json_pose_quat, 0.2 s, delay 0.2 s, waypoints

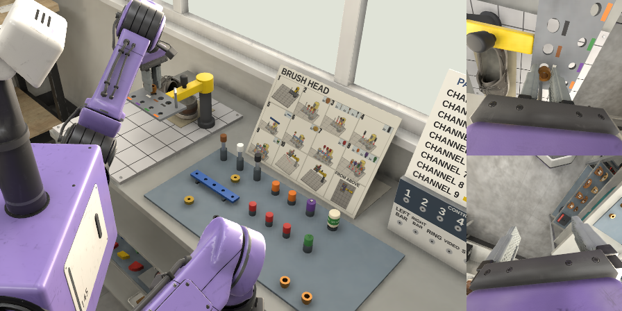R 380 -188 333, 0 0 -100, 0 100 0, 94. L 110 762 221, 0 0 -100, -68 -73 0, 22. Base. Camera 398 -591 1001, -3 79 -61, 100 3 0
{"right": {"position": [0.380, -0.188, 0.333], "rotation": [0.000, -0.001, 1.000, 0.000], "gripper": 0.094}, "left": {"position": [0.110, 0.762, 0.221], "rotation": [0.001, 0.930, -0.367, 0.001], "gripper": 0.022}, "base": [0.000, 0.000, 0.000]}

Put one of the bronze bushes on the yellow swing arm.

{"right": {"position": [0.380, -0.188, 0.334]}, "left": {"position": [0.110, 0.761, 0.211], "rotation": [0.001, 0.929, -0.370, 0.001], "gripper": 0.000}, "base": [0.000, 0.000, 0.001]}
